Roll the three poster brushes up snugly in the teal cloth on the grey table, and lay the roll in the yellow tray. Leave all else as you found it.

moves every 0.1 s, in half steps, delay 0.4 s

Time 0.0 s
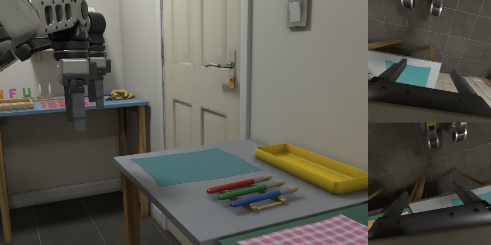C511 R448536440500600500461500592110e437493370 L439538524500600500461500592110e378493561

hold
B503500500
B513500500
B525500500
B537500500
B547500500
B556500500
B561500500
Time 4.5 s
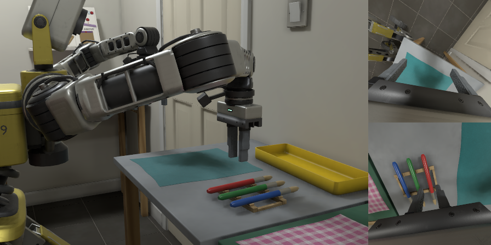C511 R532564474500600500451500587030e510504405 L472546563501600500575499566110e414507604

hold
R500500500
hold
R500502500
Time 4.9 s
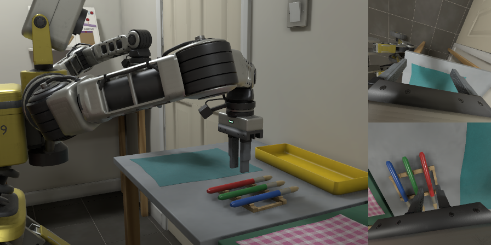C511 R533571474500600500451500587030e511507406 L465548566500600500590500543110e407510606

R498518501
R497534499
R499540498
R500536500
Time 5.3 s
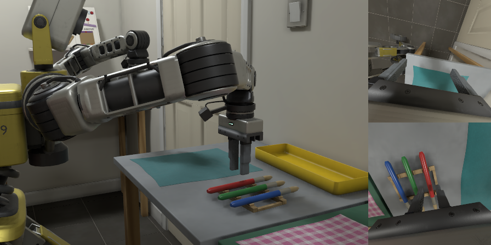C511 R533571474500600500451500587030e511507406 L465549567501600500592499540110e406510606

R500524500
hold
hold
hold
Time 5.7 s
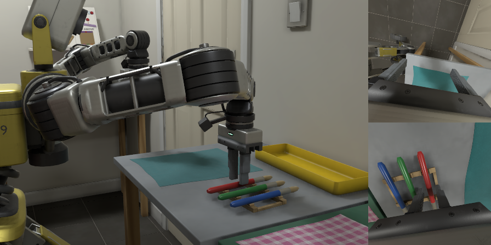C511 R533578474500600500451500587030e512510406 L465549567500600500592499540110e406510606

R500500500500500500470
hold
hold
hold
hold
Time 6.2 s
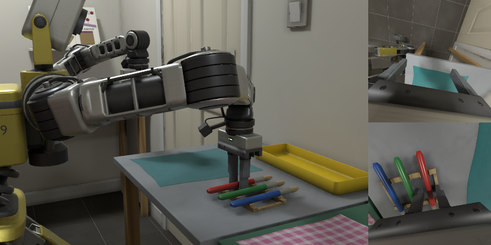C511 R533580474500600500451500587030e512511406 L465549567500600500592499540110e406510606

hold
R500466500500508500500e495480498
R499434503500520500500e490466498
R493432510500528500500e492464506
R485452520500534500500e497474512
R475474531500538500500e502480523
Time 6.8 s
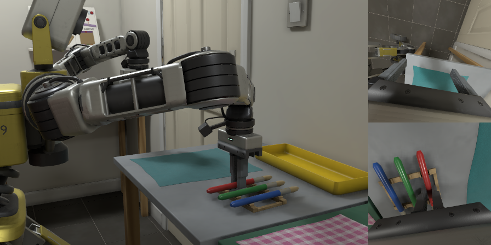C511 R533580474500600500451500587013e512511406 L465549567500600500592499540110e406510606

R466492542500538500500
R463500548500536500500
R461500549500538500500
R463500548500538500500
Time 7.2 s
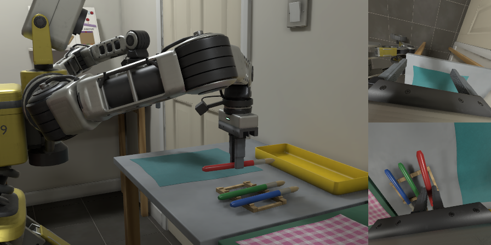C511 R531568476500600500469500595013e511504407 L465548566500600500592499540110e406510606

R463500548500538500500
R463500548503538501500
R461500549503538501500e498482547
R463500548500538500500
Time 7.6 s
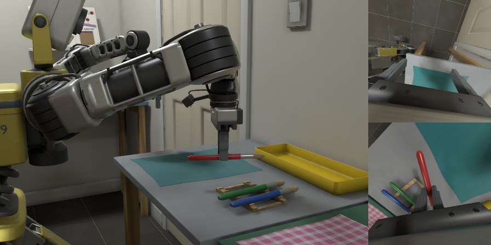C511 R523567486500600500497500600013e512501415 L465549567500600500592500540110e406510606

R463500548500538500500 L500500500
R463502548500536500500
R463500548500536500500
R463500548500538500500
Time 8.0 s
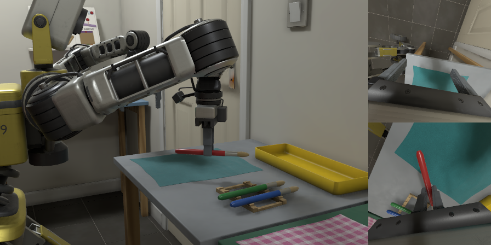C511 R515567496500600500526500597013e512498425 L465549566500600500592499540110e406510606

R463500548502538499500
R463500548502538499500
R463502548500538500500e480486553
R466510542500538500500e481492550
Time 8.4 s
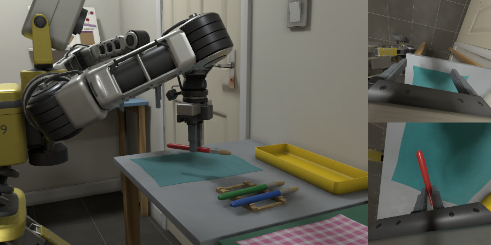C511 R507567507500600500551500586013e511495437 L465549566500600500592499540110e406510606

R472524535500538500500e485500544
R481546522501536502500e493510534
R493564510503534501500
R499560503502524499500
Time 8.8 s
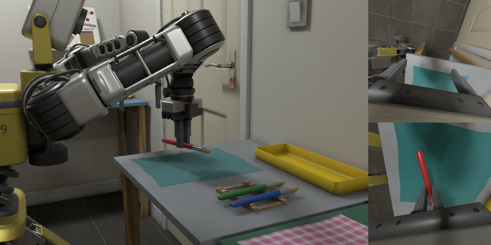C511 R498567517500600500574500567013e508493449 L465549566500600500592499540110e406510606

R500546500500512500500
R500524500
R500508500
hold
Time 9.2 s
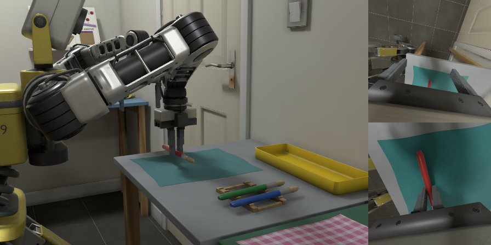C511 R494576523500600500589500545013e506494457 L465548566500600500592499540110e406510606

hold
R500498500500500500510
R500498500500500500508
hold
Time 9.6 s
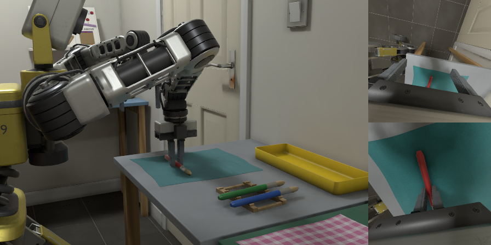C511 R494583523500600500592500540013e507497458 L465549566500600500592499540110e406510606

hold
hold
hold
R500466500500490500500
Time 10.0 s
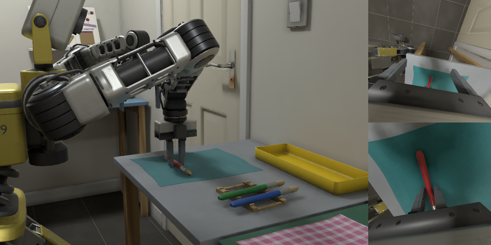C511 R494582523500600500592500540021e507497458 L465549566500600500592499540110e406510606

R502436499500480500500
R507434490500470500500
R517454479500464500500
R525476464500462500500
R534492454500462500500
R538500449500462500500
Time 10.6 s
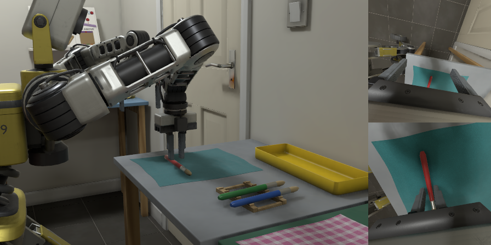C511 R494575523500600500589500547021e506495456 L465549566500600500592499540110e406510606

R538504449498462501500e513508448
R538504449498462501500e510506449
R538502449500462500500
R538502448500462500500
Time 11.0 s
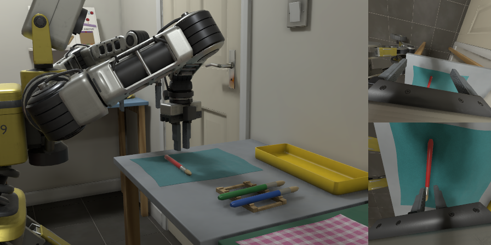C511 R500569516500600501572499569021e509494447 L465549566500600500592499540110e406510606

R538502448499462498500
R538502449499462498500
R538502449500462500500
R538502449498462501500
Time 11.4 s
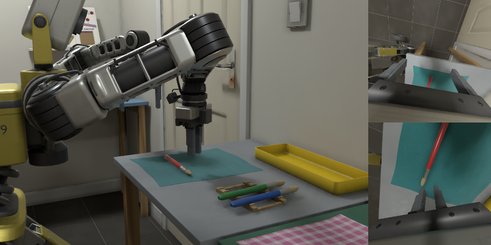C511 R508569504500600501549500587021e512496435 L465549566500600500592499540110e406510606

R538502449500462500500
R538504449500462500500
R538504448500462500500e493512455
R538502449499462498500e490506458
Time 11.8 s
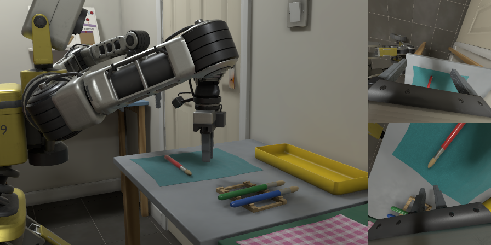C511 R516570493500600501523499597021e513500422 L465549566500600500592499540110e406510606

R538500449499462498500
R538502449498462501500
R538502449498462501500
R538502449500462500500
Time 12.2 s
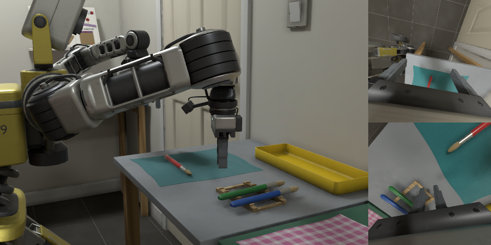C511 R525571482500600501494499600021e512503412 L465549566500600500592499540110e406510606

R537502452500464500500
R522502470500478500500
R507500490499492498500
R500500500
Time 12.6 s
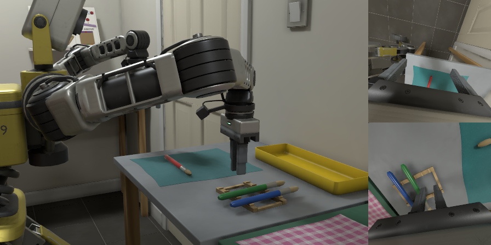C511 R533571471500600500466500594021e510506403 L465549566500600500592499540110e406510606

hold
R500504500500500500509
R500518500
R500534500
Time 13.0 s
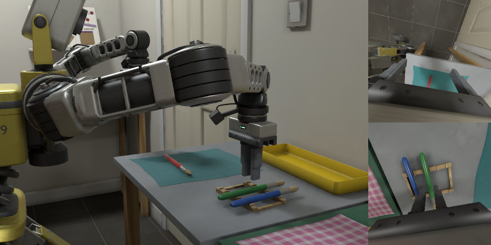C511 R538571464500600500450500587021e508508399 L465549566500600500592499540110e406510606

R500540500
R501538502500502500500e504506505
R501524502
hold
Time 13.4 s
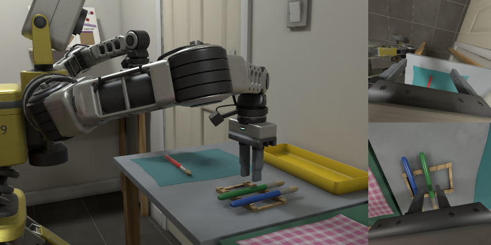C511 R538573464500600500450500587030e508509399 L465549566500600500592499540110e406510606

hold
hold
R500498500500500500470
hold
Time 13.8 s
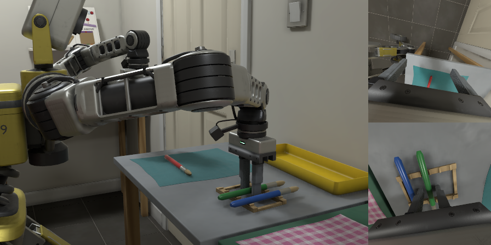C511 R538580464500600500451500587030e509511400 L465548566500600500592499540110e406510606

hold
hold
hold
hold
R500466500500508500500
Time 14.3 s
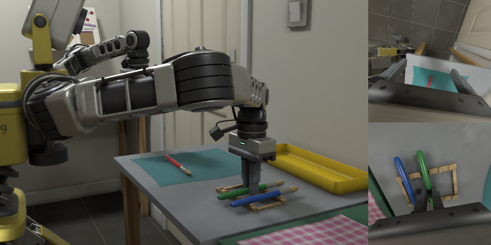C511 R538580464500600500451500587013e509511400 L465549566500600500592499540110e406510606

R498436501500520500500
R489434509500530500500
R480452523500534500500
R467474537500536500500
R456490549500538500500e506478532
R452500553500538500500e508476541
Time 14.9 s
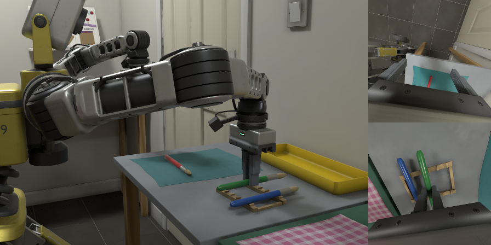C511 R538573464500600500457500590013e509508399 L465549566500600500592499540110e406510606

R451500556501538502500
R451500556501538502500
R450502554500538500500
R450502554500538500500
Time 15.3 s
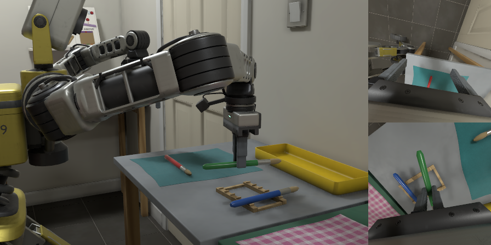C511 R531567472501600500483500599013e509504403 L465549566500600500592500540110e406510606

R451500556500538500500
R451500556500538500500
R451500556502538499500e497478556
R451500556503538501500e494476558
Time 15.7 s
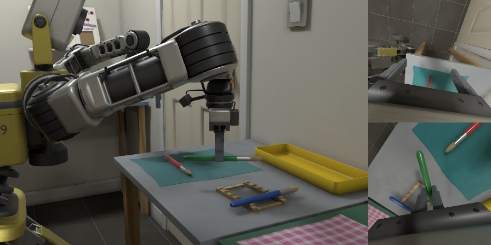C511 R521567484500600500512500599013e511500413 L465549566500600500592499540110e406510606

R450500554501538502500
R450500554500538500500
R451500556500538500500
R451500556500536500500
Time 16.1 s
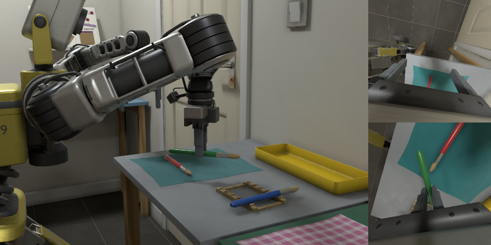C511 R510567496500600500539500592013e511496426 L465549566500600500592499540110e406510606

R450502554502536499500
R456510549502538499500
R464522541500538500500
R479546525501538502500e489506543
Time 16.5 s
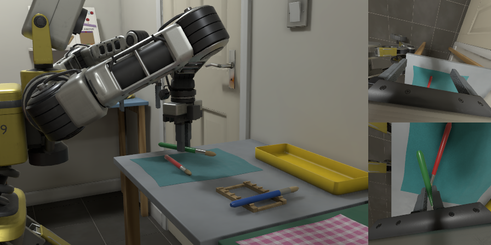C511 R499567508500600500564500577013e509492440 L465549566500600500592499540110e406510606

R490564511500536500500
R497560503502524499500
R500546500502510499500
R502524499
